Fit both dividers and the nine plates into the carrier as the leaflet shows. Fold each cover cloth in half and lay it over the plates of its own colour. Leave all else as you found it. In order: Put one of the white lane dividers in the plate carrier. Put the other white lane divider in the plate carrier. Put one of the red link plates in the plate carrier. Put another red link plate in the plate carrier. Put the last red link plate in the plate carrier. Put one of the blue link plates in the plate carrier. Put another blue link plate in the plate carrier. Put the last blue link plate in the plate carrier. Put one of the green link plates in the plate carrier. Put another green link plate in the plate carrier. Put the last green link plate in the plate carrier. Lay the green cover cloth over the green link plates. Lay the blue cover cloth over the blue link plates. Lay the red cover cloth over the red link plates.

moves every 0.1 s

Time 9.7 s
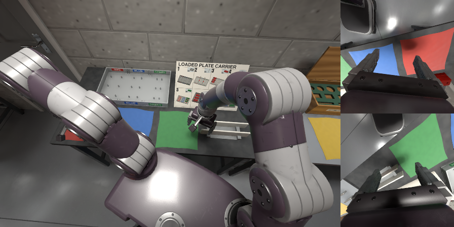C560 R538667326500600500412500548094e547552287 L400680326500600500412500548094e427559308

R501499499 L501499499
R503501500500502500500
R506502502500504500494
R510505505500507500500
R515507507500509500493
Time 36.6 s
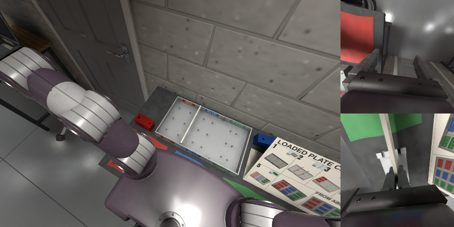C560 R637691215501600499550500586012e619567219 L399679326500600500412500548094e426559309

R479495545501501500500
R478495546
R477496545500501501500e501492536 Le501500500
R476496544500501501500
R476496542
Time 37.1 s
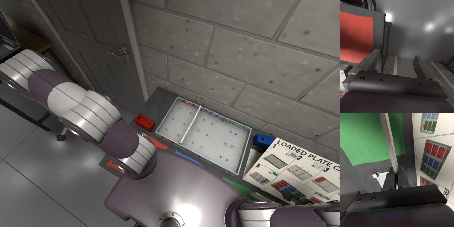C560 R624690240501600499552500585012e619564238 L399680326500600500412500548094e426560309

R474496541
R471496540
R468496538
R467497536
R465498534
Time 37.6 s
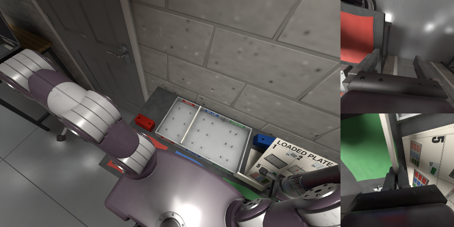C560 R608689260501600499552501585012e607562257 L399680326500600500412500548094e427560309

R463499532
R462499530501499501500
R461499529
R460500529501499501500
R460500529502498501500
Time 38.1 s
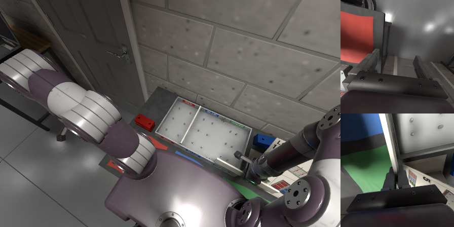C560 R587689276501600499551500586012e589562275 L399681326500600500412500548094e427560309

R460499528
R461499528
R461500529501499501500
R462500530500496501500
R466500531500493502500
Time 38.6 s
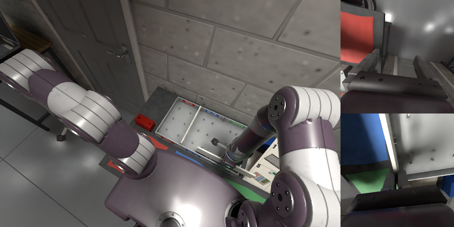C560 R566689291501600499547500588012e567562286 L399681326500600500412500548094e427560309

R475500531500488502500
R485499528500484501500
R494499525501481500500
R499500520501481500500
R501501518501481500500
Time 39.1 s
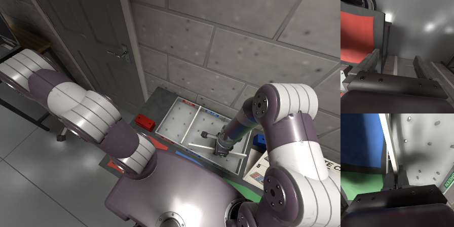C560 R560689303500600500521500598012e561564290 L400680326500600500412500548094e427560309

R502501516500481500500
R503501516500482500500
R503501515500482500500
R504501514500481500500
R505501515501481500500
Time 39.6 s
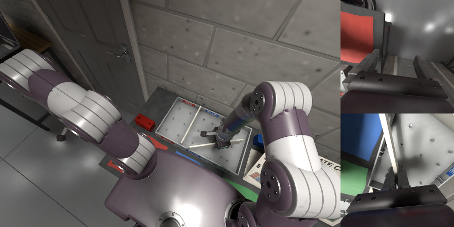C560 R562690312500600499483501598012e562566293 L399681326500600500412500548094e427560308

R505501514501482500500
R505501513500482500500
R506501514500481500500
R506502513500481500500
R506502512500482500500
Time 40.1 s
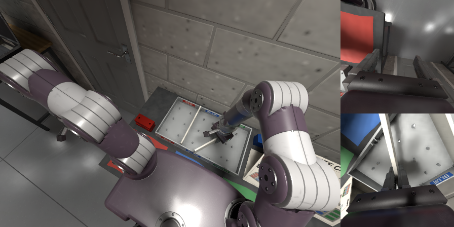C560 R564692320500600499450501587012e563569296 L399681326500600500412500548094e427560308

R507502512501482500500
R508503511501482500500
R508503511500482500500
R508503511500481500500
R508503511500482500500
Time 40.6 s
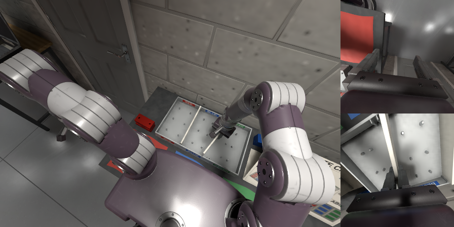C560 R568694326500600499424500565012e566572299 L399681326500600500412500548094e427560308

R508503509500484500500
R507502508501487500500
R505501505501490500500
R503500503501493500500
hold
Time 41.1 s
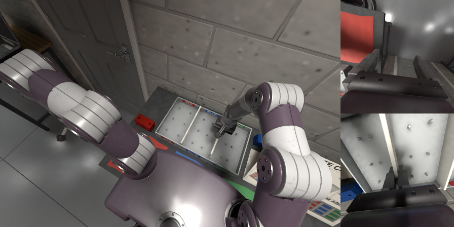C560 R571695330500600500413500549012e568575300 L399681326500600500412500548094e427560308

R501499499500499499500
hold
R500499499
hold
R500501498500500501500
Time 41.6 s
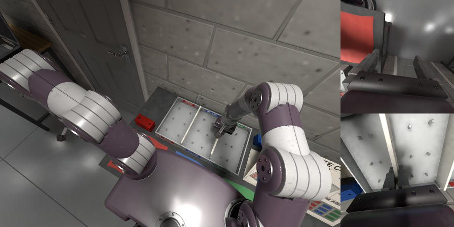C560 R571695330501600500412501548012e567575300 L399681326500600500412500548094e427560308

R499503497
R499504497
R499504497
R500504498
R501504499
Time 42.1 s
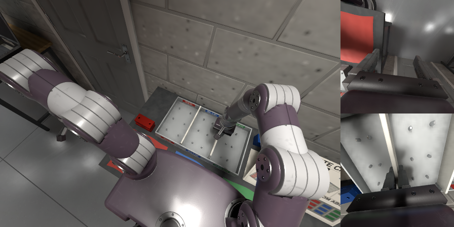C560 R570698329500600500412500548012e568577301 L399681326500600500412500548094e427560308

R501504499
R500505499
R500505499
R500505499
R501504499
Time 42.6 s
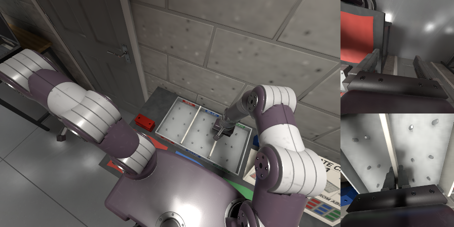C560 R570701329500600500412500548012e568579302 L399681326500600500412500548094e427560308

R501504499
R500504499
R500505499
R500505499
R501504499
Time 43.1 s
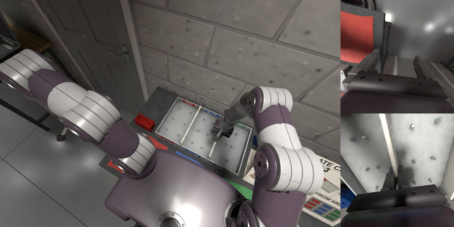C560 R570704329500600500412500548012e568582303 L399681326500600500412500548094e427560308

R500504499
R500505499
R500505499
R501504499
R501504499
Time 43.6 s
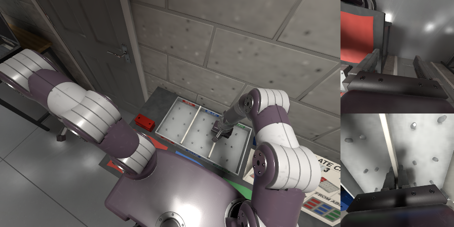C560 R570707329500600500412500548012e568585304 L399681326500600500412500548094e427560308

R500505498
R500505498
R500504499
R501504499
R500506499
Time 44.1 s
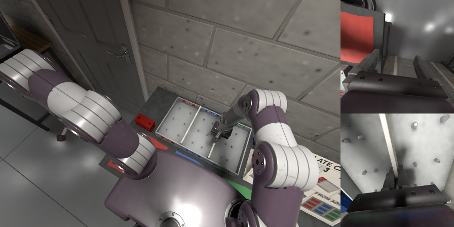C560 R570709330500600500412500548012e568587305 L400681326500600500412500548094e427560309

R501499499
hold
hold
R500499499
hold
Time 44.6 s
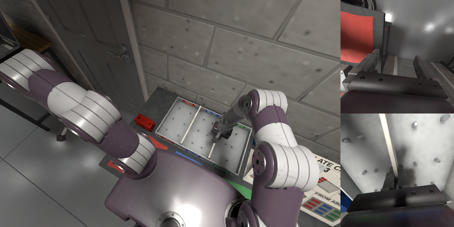C560 R570709329500600500412500548012e568586304 L399681326500600500412500548094e427560308

hold
R500500499500500500524
hold
hold
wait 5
R501499498
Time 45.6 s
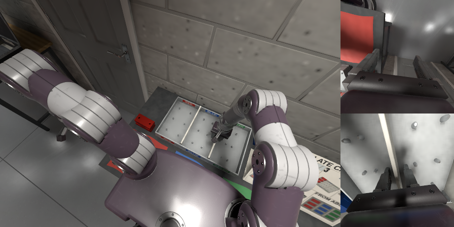C560 R570709329500600500412500548036e568587304 L399681326500600500412500548094e427560308

hold
R501499498
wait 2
R501498499 L501499499
R501493499 L503499500500498500500
R500485499 L507500502500496500500
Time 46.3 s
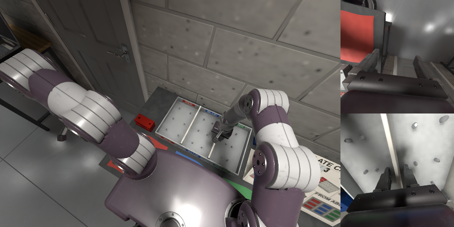C560 R571707329500600500412500548036e568585304 L400681326500600500411500546094e427560309

R500476499 L511501503500493500500
R501471500500501501504 L514502505500491500497
R507472502500506501500 L518502507500488500500
R514476504500512500507 L521502508501486500500
R519485505500516500500 L523503509501486500500
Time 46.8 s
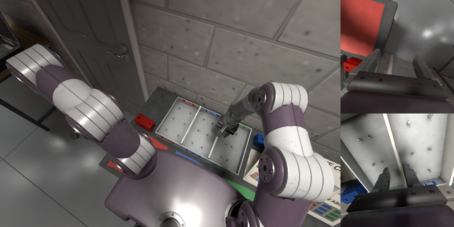C560 R574694330500600500419500558043e570575300 L409682330500600500404500527091e431560312

R519494504499518500504 L523503509500486500496
R519499504499518500500 L523503509500485500500
R519499505500518500504 L522503509501485500500
R520499504500518500500 L522503509501485499500
R519499504501517500504 L522503509500486499497
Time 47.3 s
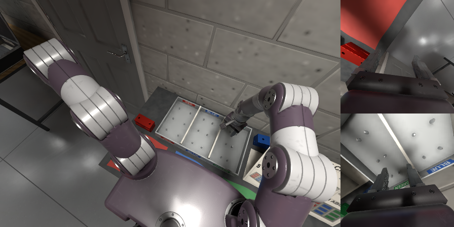C560 R583693333499600499440500580051e576575299 L419684335500600500400500503087e436560317

R519499503500517500500 L522503509500486500500
R519499504500518500504 L522503509501485500500
R519499504500518499500 L523502509501485500500
R519499504500517499504 L523502508501485499496
R519498504501517500500 L522503508501486499500
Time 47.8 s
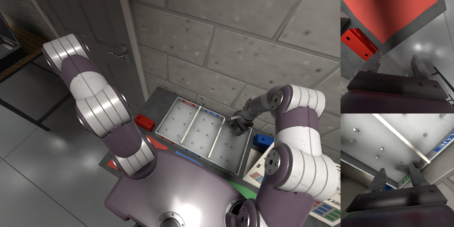C560 R593693335499600499468500595063e581578299 L431686340500600500403500476080e443561323

R519498504501518500504 L522503509500486499500
R519499504500518500500 L522502509500485500500
R520499504500517500503 L522502509501485500497
R521499503500517500500 L522503509501485500500
R523500500500518499504 L522503508500485499500
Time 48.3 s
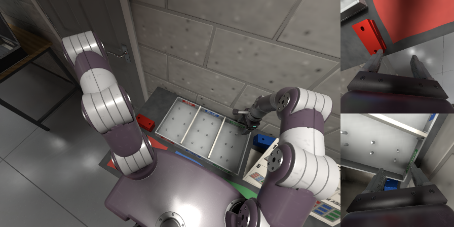C560 R604693338499600500504500600074e587580299 L444688345499600500414500448077e450562329

R529500497500517499500 L522503509500486499500
R535501493501516500500 L522503509501486500497
R539503486501512500500 L522505509501485500500
R542506479500508500500 L522507508500485500500
R544506475500505499500 L521510508500485499500
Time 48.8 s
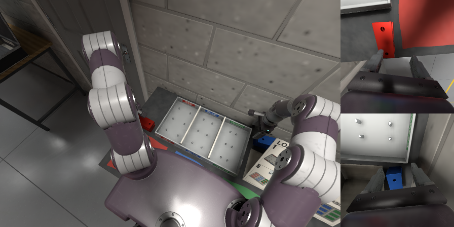C560 R623695332499600500526500596074e598584295 L455692350499600499431499427074e458565334

R543506475500503499500 L519511508501486499500
R537505478500502499500 L516510507501487500500
R530504481500502499500 L513509506500489500500
R523502486 L510507504500492500500
R516502490500501500500 L507504503501495499500
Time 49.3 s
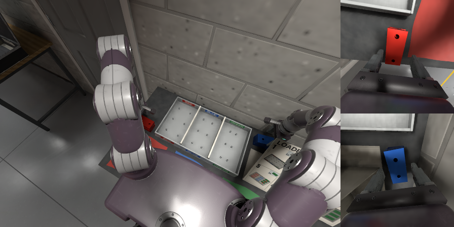C560 R640697323499600500530500595074e609588288 L462697354499600500447499415074e464570339

R508501494 L504502501
L501500500500499500500
hold
hold
R500499499
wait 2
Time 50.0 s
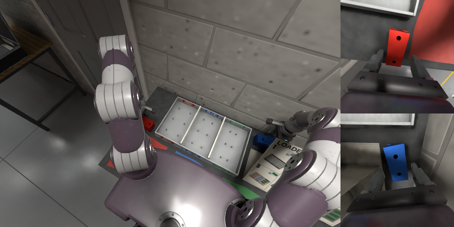C560 R641698322499600500530500595074e610589287 L463697354500600500448500414074e465570340

L499499498
hold
hold
L500499499
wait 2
L501502499
L502505500
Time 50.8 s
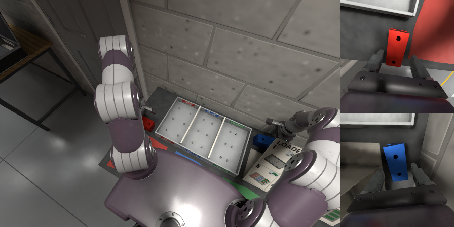C560 R641698322499600500530500595074e610589287 L463697354500600500448500414074e465571340

L503509501
L504512501501500499500
L503514500
L501514500
L500511500
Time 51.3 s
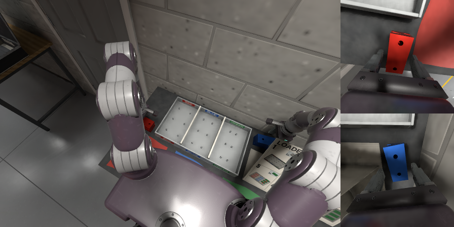C560 R641698322499600500530500595074e610589287 L464704355500600500448500414074e465577342

L499508499
hold
L500500499
hold
hold
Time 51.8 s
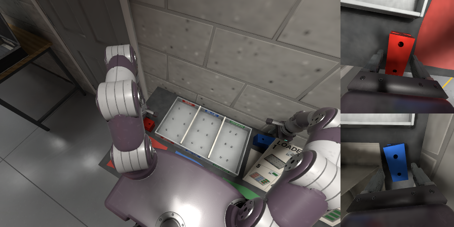C560 R641698322499600500530500595074e610589287 L464706355500600500448501414074e465579342

L500499499500500500460
L500499499500500500460
L500500499500500500460
L499500499500500500490
L499500499500500500490
L500500499500500500490
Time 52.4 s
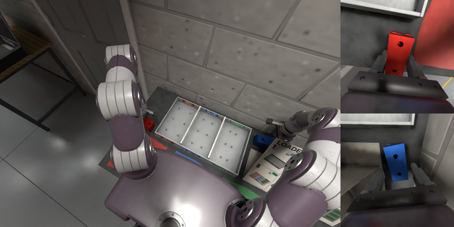C560 R641698322499600500530500595074e610589287 L464706355500600500448500414054e465579342

hold
hold
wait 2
L499493499
L500486499
L504478500
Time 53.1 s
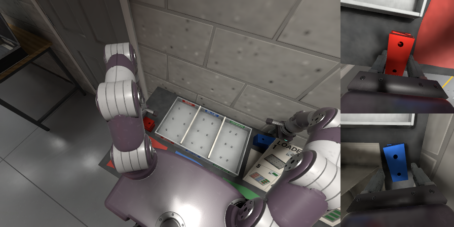C560 R641698322499600500530500595074e610589287 L464704355500600500448500414054e465577342

L510474502
L524480506
L537490511500499500500
L544496515
L545498516
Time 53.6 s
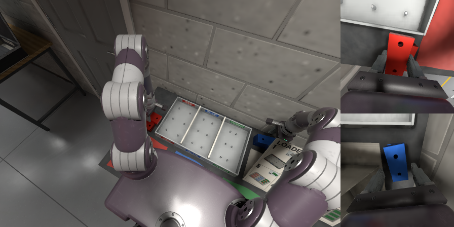C560 R641698322499600500530500595074e610589287 L478697359500600500449500414054e477571341

L545498515
L544498514500499499500
L544497514
L545497515
L545498515501499500500
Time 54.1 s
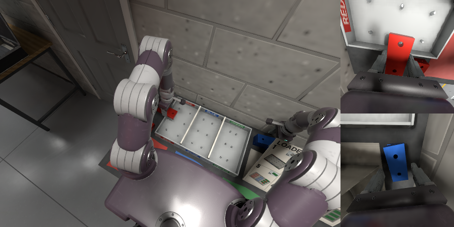C560 R641698322499600500530500595074e610589287 L502696367500600500450499413054e494573342

L545498515
L544500515500499499500
L542503516
L533511515
L523516512
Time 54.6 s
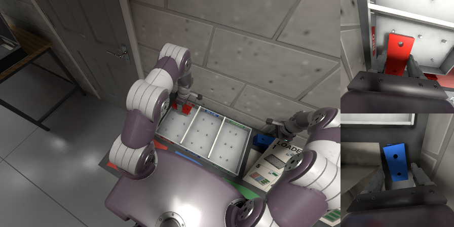C560 R641698322499600500530500595074e610589287 L523699375499600499451499413054e506581342

L513517508
L508512507
L503506503
L501501501
hold
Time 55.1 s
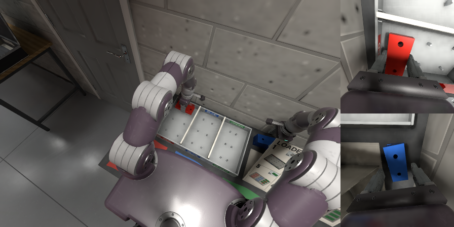C560 R641698322499600500530500595074e610588287 L528705377500600500451500413054e509588344

hold
hold
L500500498
L500502498
L500503498
L500503498
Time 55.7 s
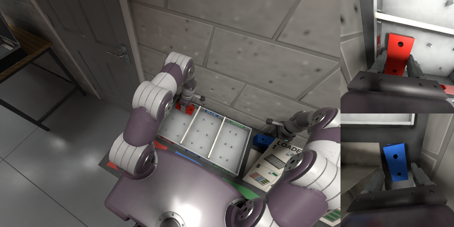C560 R641698322499600500530500595074e610588287 L528706377500600500451500413054e509589344

L500504498501499500500
L500504499
L499503499500500500500
L499503499
L499503499
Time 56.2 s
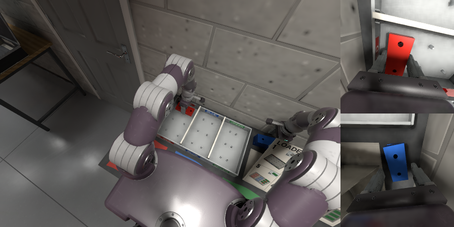C560 R641698322499600500530500595074e610588287 L528709377500600500452500412054e510591344

L499504499
L499504499
L500503500
L500503500
L500503500
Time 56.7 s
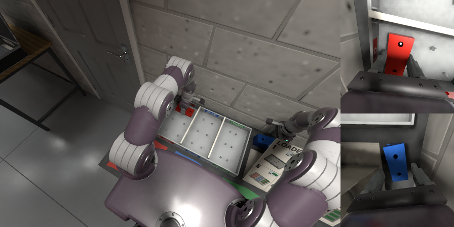C560 R641698322499600500530500595074e610588287 L528712377500600500452500412054e510594345

L500504500
L500504500
L499498499
L499498500
L500498500
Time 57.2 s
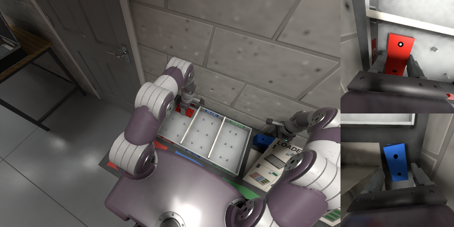C560 R641698322499600500530500595074e610589287 L528713377500600500452500412054e510595345

hold
hold
hold
L500498500500500500514
L500499500500500500509
hold
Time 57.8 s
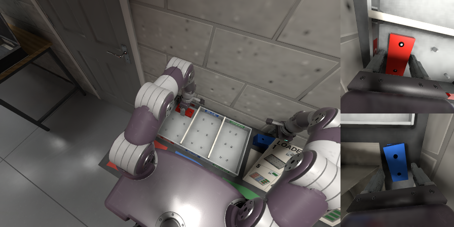C560 R641698322499600500530500595074e610589287 L528713377500600500452500412063e510595345

hold
hold
hold
L499493499
L499486499
L498479498
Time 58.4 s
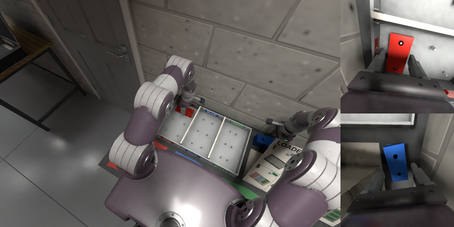C560 R641698322499600500530500595074e610589287 L528710377500600500452500412063e510593345

L496474497
L489472495500501500500
L479474492500501500503
L468484488500501500500
L461494485499502500500
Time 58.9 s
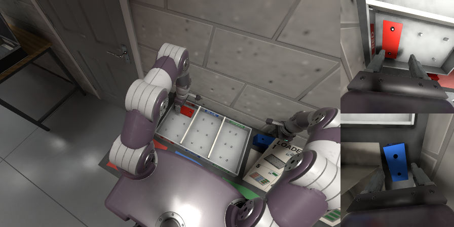C560 R641698322499600500530500595074e610589287 L518698374500600501450501413066e504579342

L458499484499502500500
L458500485500502500503
L458500484500502501500
L458500484500502501500
L458500484500502501500
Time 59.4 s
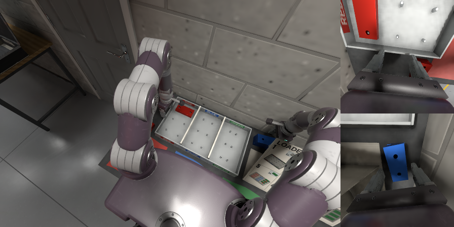C560 R641698322499600500530500595074e610589287 L496698366501600501447501415069e491574342

L458500484500502500503
L458500485499502500500
L458500485499502501500
L458500485500502501500
L459501484500502501500
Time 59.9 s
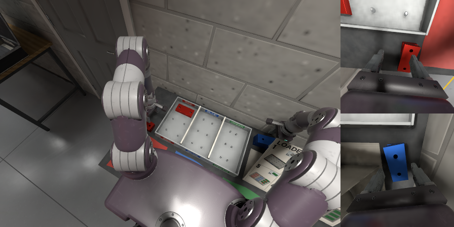C560 R641698322499600500530500595074e610589287 L475698359501600500444501417072e476572342

L462507486500502500500
L468515488500502500503
L480523493
L493526497
L499523499
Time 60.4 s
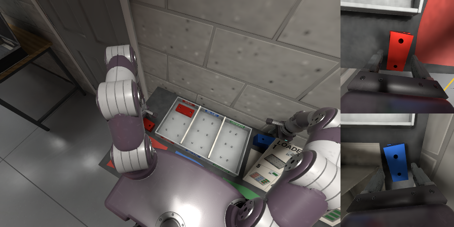C560 R641698322499600500530500595074e610589287 L464708355501600500442500418075e465580343

L500517499
L500508498
hold
hold
hold
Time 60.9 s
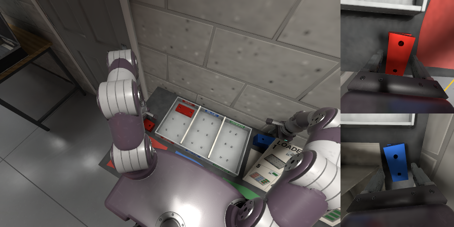C560 R641698322499600500530500595074e610589287 L464712355500600500442500418075e465584343

L500500499500500500460
L500500499500500500460
L500499499500500500460
L500499500500500500490
L500499499500500500490
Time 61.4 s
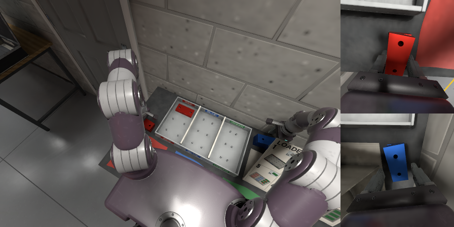C560 R641698322499600500530500595074e610589287 L464712355500600500442500418054e465584344

L500499499500500500490
hold
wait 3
L500493498
L500486498
L499478499
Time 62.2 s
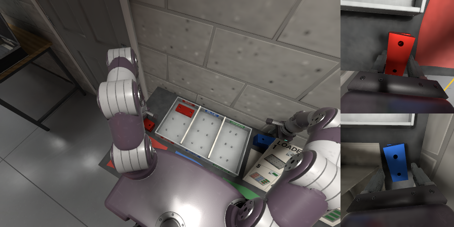C560 R641698322499600500530500595074e610589287 L464709355500600500442500418054e465582343

L501472499
L510470499500499500500
L521472500
L532482502500498500500
L539492502500497500500
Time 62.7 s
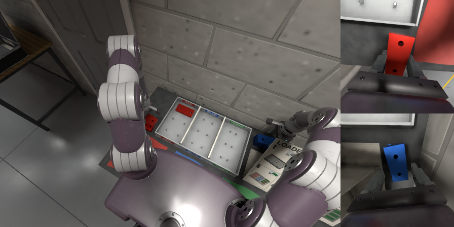C560 R641698322499600500530500595074e610589287 L472697355500600500444500417054e472570340

L543498503500497500500
L544499503500498499500
L544498502500498499500
Re500502500 L544497502500497499500e534501501
L544498503500497499500
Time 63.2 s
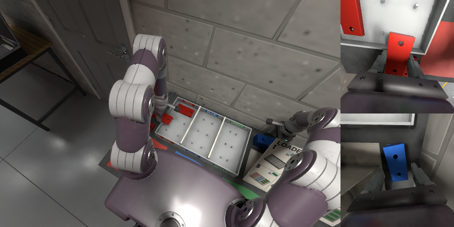C560 R641698322499600500530500595074e610589287 L494696357500600500448500415054e490570340

L544499503501497499500
L543500503501498500500
L540503503500498500500
L529512502
L517520501500499499500
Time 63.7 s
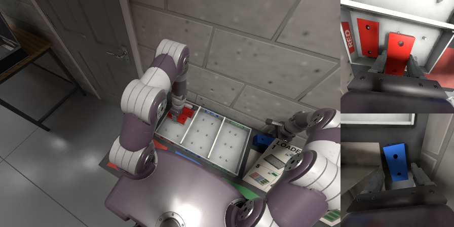C560 R641699322499600500530500595074e609590287 L515700358499600500451499413054e504575339

L507519500
L503515499
hold
L500501500
hold
